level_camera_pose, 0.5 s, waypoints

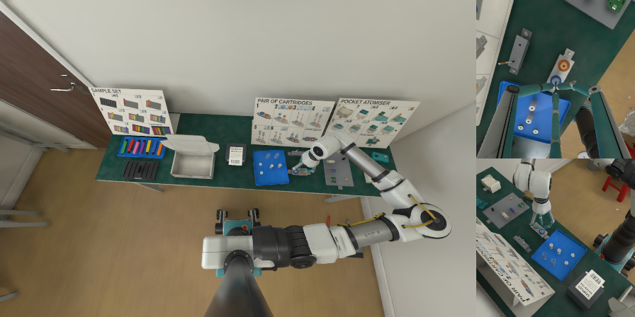R 343 869 273, 0 100 0, -13 0 -99, 11, tips 0 -12 199, 10 6 199, -10 6 199. Base. Camera 941, -1 93 36, 100 1 0
R586717318500600500487500401011t500500500i500500500m500500500 B500500500

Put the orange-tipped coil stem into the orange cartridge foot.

R587705333500600500487500401021t500496501i504503501m496502500
